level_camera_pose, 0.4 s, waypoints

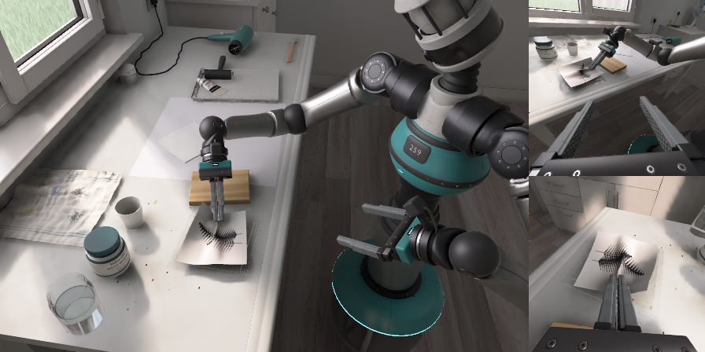R -112 729 658, 9 57 -82, -99 0 -11, 2. L 184 601 522, -60 45 66, 64 -22 74, 80. Camera 756, 0 67 74, 100 0 0
R472682415509557418401500489002 L546650380440545566564478574080

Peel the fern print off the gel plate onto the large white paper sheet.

R472680414510558419401501489004 L545650381
